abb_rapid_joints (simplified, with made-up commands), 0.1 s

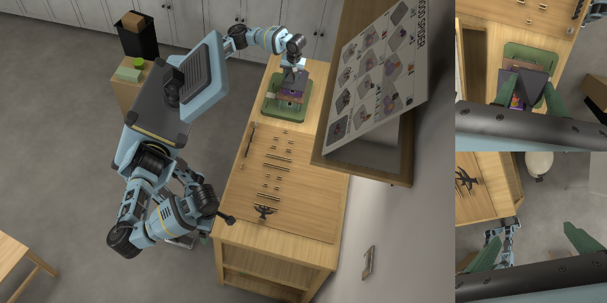R joints 169 77 -113 111 -67 115 -144, 357 -430 385, 1 1 -100, 0 -100 -1, 110. L joints 123 64 -83 87 94 -106 -68, 505 445 288, -1 -1 -100, -100 3 1, 47. Torso joints 439. Base. Camera 562 -924 1634, -15 54 -83, 97 25 -1
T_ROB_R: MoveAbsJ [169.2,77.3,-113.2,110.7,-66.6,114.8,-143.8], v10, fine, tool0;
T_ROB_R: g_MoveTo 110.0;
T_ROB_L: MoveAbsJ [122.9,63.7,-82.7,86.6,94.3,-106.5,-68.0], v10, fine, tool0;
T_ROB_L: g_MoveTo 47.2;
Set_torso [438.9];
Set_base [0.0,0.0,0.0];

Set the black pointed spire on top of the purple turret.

T_ROB_L: MoveAbsJ [123.8,62.8,-81.9,75.9,90.9,-108.5,-78.2], v500, fine, tool0;
T_ROB_L: g_MoveTo 37.3;
Set_base [0.0,-0.1,0.0];
